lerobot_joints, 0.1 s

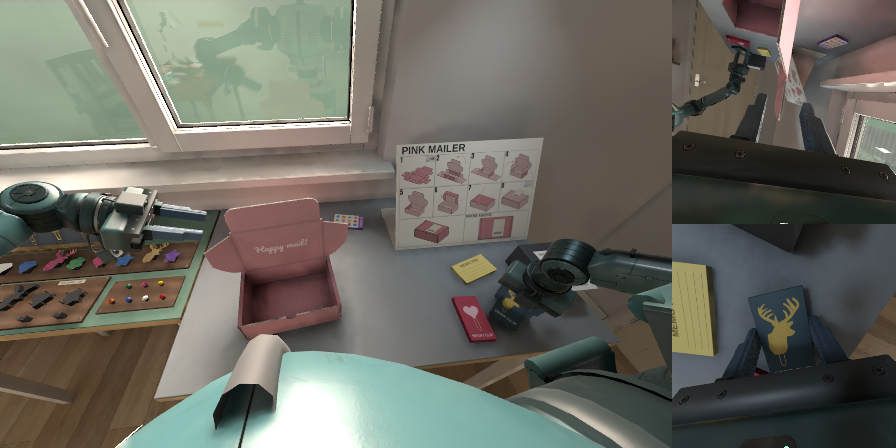R joints 89 104 -125 119 56 -59 91, 255 -501 30, 9 -19 -98, -89 -46 1, 57. L joints 65 57 -69 91 139 -62 100, 484 153 240, -1 -91 -41, 100 -3 4, 40. Torso joints 410. Base. Head -15 45. Camera 108 -22 560, 68 -18 -71, -26 -97 0
{"right_j1.pos": 88.6, "right_j2.pos": 103.7, "right_j3.pos": -124.8, "right_j4.pos": 119.4, "right_j5.pos": 56.3, "right_j6.pos": -58.7, "right_j7.pos": 91.0, "right_grip.pos": 52, "left_j1.pos": 64.8, "left_j2.pos": 57.4, "left_j3.pos": -69.1, "left_j4.pos": 90.7, "left_j5.pos": 139.5, "left_j6.pos": -62.4, "left_j7.pos": 100.4, "left_grip.pos": 36, "t1.pos": 409.6, "forward.pos": 0.0, "left.pos": 0.0, "turn_left.pos": 0.0, "pan.pos": -14.9, "tilt.pos": 44.9}

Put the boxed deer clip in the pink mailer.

{"right_j1.pos": 89.5, "right_j2.pos": 103.0, "right_j3.pos": -117.5, "right_j4.pos": 127.6, "right_j5.pos": 59.0, "right_j6.pos": -67.6, "right_j7.pos": 88.0, "right_grip.pos": 50, "left_j1.pos": 64.8, "left_j2.pos": 57.3, "left_j3.pos": -69.1, "left_j4.pos": 90.5, "left_j5.pos": 139.4, "left_j6.pos": -62.5, "left_j7.pos": 100.5, "left_grip.pos": 36, "t1.pos": 409.6, "forward.pos": 0.1, "left.pos": 0.0, "turn_left.pos": 0.0, "pan.pos": -14.9, "tilt.pos": 44.8}
